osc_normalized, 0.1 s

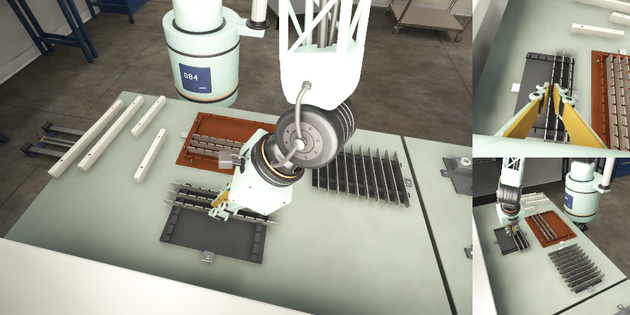R 667 233 49, 0 -42 -91, -100 0 0, 13. Camera 909 310 581, -60 -10 -79, -20 98 3

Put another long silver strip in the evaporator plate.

[0.000, 0.000, 0.000, 0.000, 0.000, 0.000, 1.00]
